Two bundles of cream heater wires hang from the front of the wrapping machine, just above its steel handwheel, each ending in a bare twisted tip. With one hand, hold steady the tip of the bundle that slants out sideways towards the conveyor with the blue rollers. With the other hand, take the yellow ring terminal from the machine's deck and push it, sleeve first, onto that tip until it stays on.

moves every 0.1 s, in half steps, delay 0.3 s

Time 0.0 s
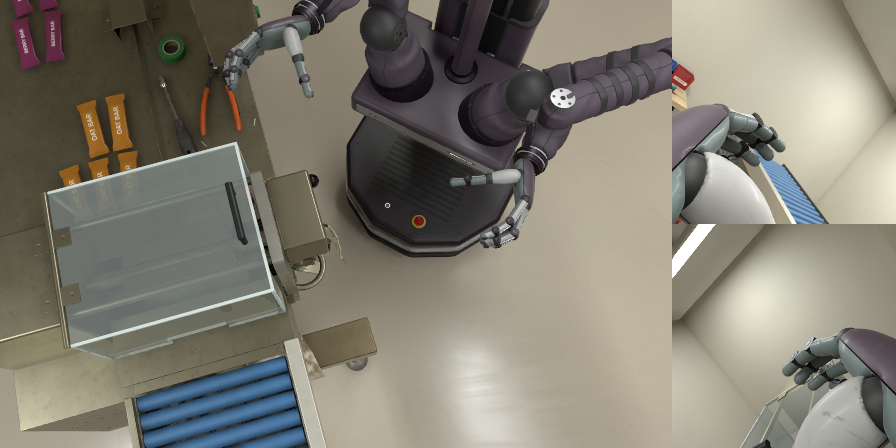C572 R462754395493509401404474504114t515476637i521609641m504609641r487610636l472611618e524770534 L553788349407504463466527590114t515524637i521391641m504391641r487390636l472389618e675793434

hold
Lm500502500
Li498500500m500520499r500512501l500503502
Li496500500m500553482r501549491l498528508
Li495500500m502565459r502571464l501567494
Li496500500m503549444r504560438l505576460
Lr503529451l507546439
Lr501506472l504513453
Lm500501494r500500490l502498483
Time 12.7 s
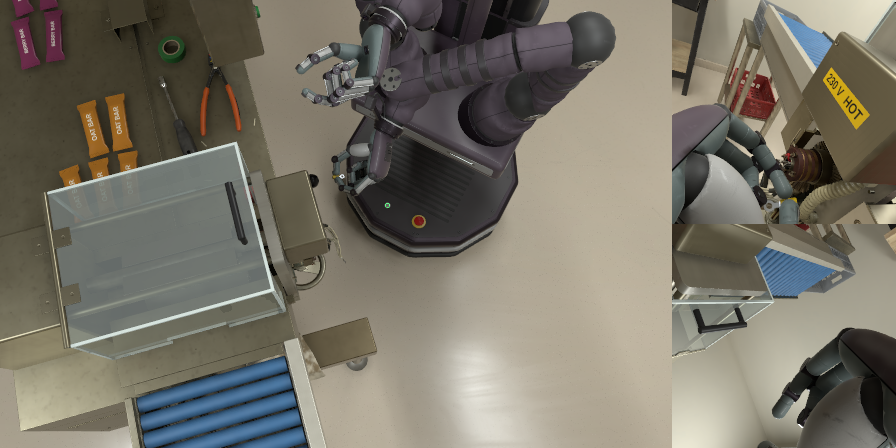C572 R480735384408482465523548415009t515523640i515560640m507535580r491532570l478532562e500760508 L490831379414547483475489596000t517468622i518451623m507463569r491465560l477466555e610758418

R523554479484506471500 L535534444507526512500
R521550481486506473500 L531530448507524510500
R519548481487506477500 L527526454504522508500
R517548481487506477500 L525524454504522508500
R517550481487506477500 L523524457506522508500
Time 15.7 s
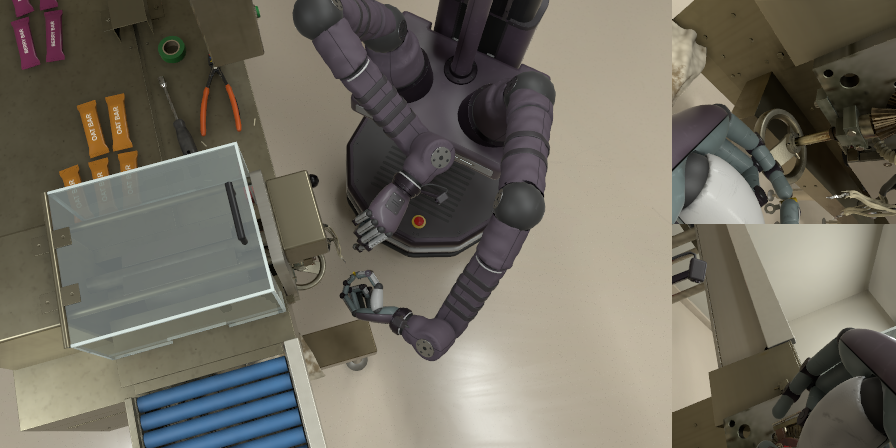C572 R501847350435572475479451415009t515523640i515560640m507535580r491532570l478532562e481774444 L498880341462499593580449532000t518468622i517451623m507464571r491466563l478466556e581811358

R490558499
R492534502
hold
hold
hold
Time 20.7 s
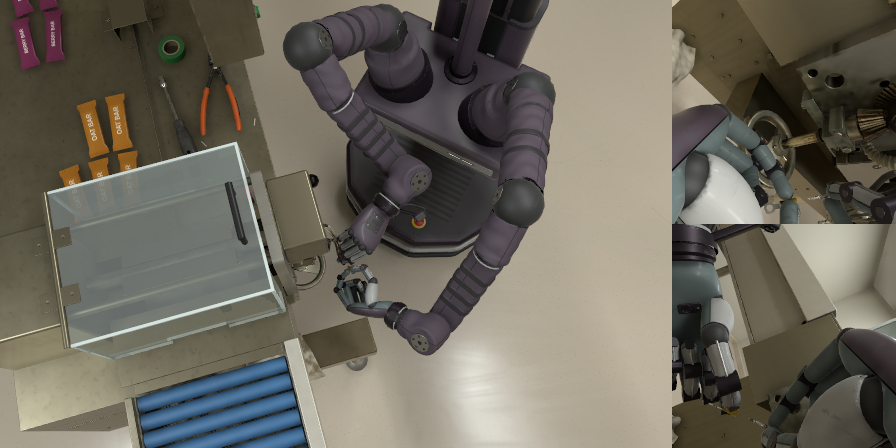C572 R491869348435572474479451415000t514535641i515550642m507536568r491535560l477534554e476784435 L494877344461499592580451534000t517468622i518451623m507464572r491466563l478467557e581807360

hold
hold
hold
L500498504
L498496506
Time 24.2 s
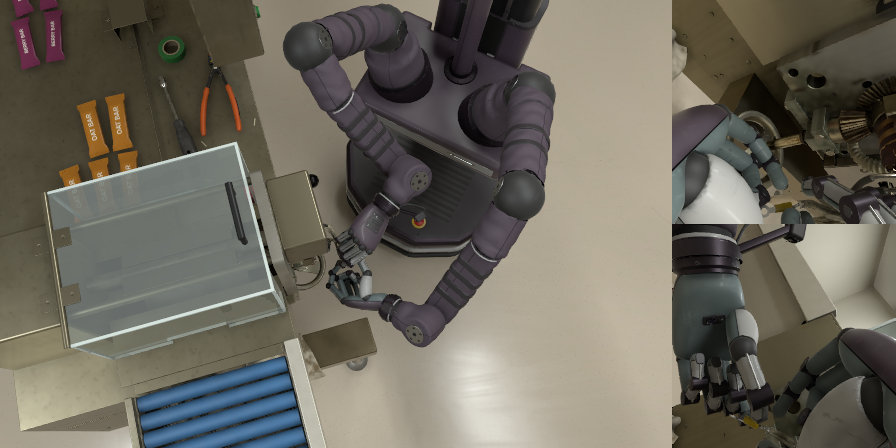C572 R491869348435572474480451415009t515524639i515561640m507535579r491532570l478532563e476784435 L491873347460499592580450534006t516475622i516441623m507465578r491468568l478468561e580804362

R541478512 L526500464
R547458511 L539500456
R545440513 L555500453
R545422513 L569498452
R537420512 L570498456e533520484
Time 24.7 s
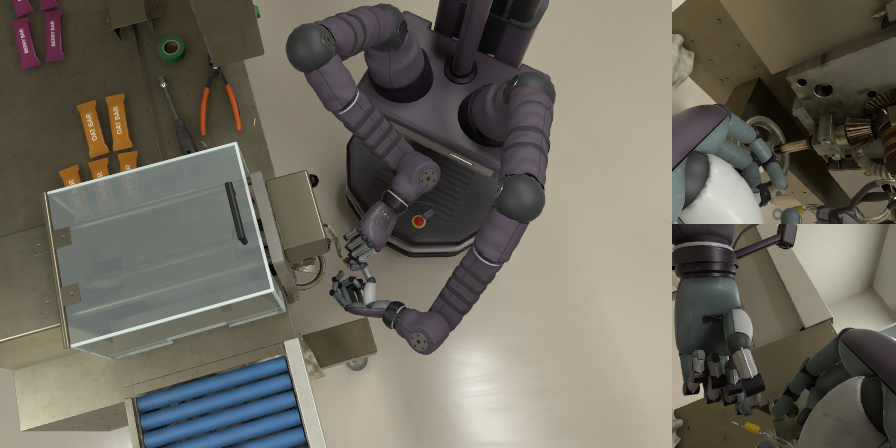C572 R497866349435572474480451415009t515523639i515560641m507535580r491532570l478532563e477783433 L494873342460499592580450534006t516475622i516441623m507465580r491468570l478468562e580806361

R529430510 L560498464
R518450507 L541500478
R510470505 L521498489
L508498498
hold
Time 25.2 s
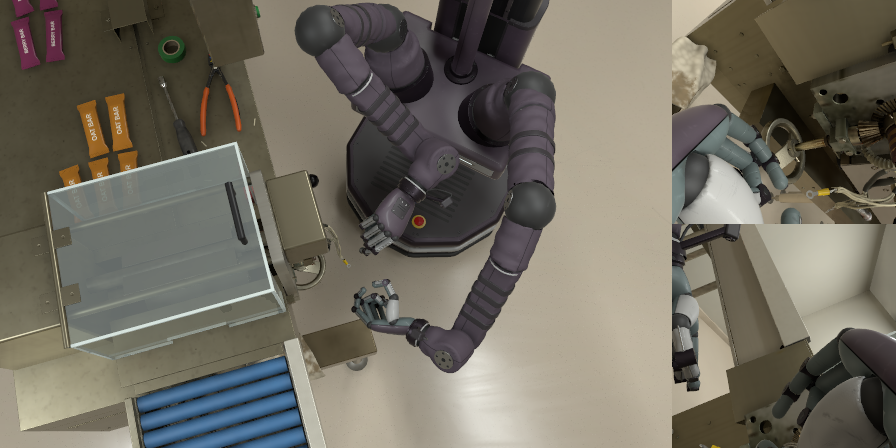C572 R505852351435572474480451415009t515523639i515560641m507535580r491532570l478532563e482776439 L507873332460499592580450534006t516475622i516441623m506465580r491468570l478468562e586809358

hold
hold
hold
hold
hold
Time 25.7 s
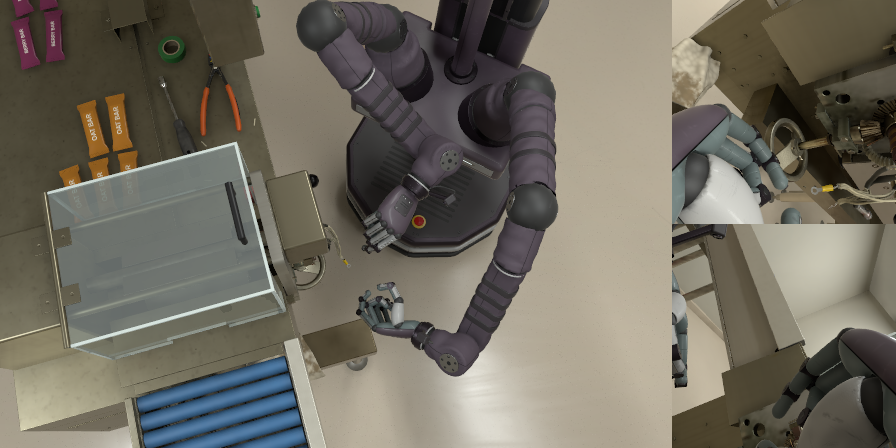C572 R506850351435572475480451415009t515523639i515560641m507535580r491532570l478532563e483775441 L509874331460499592580450534006t516475622i516441623m506465580r491468570l478468562e587810357

hold
hold
hold
hold
hold
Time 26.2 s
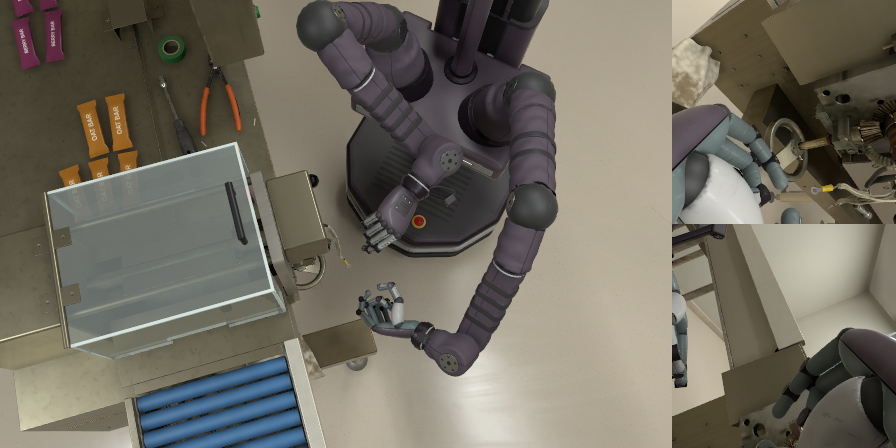C572 R506850351435572474480451415009t515523639i515560641m507535580r491532570l478532563e483775441 L509874331460499592580450534006t516475622i516441623m506465580r491468570l478468562e587810357

done
